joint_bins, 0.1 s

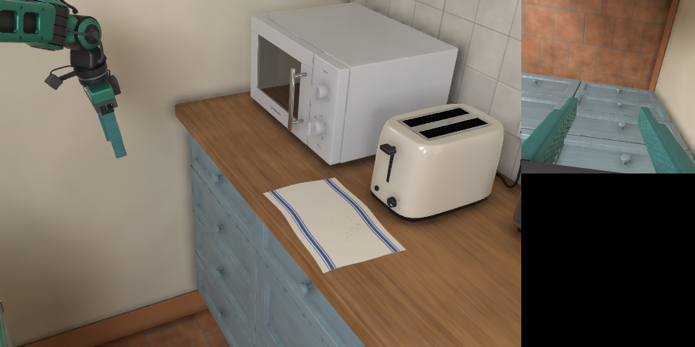R joints -43 12 5 104 15 57 34, 673 298 993, 16 0 -99, 0 100 0, 77. Camera 446 -892 1641, 39 76 -53, 90 -44 2

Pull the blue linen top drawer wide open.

126 135 127 128 133 114 127 119
